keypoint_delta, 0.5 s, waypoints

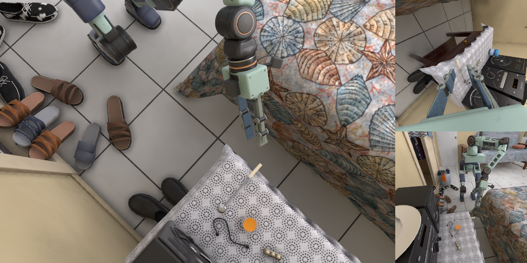R 147 779 127, 24 62 -75, 50 -74 -45, 37. Camera 865, 0 99 17, 100 0 0

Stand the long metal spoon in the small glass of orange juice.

R527577433504492495493508505
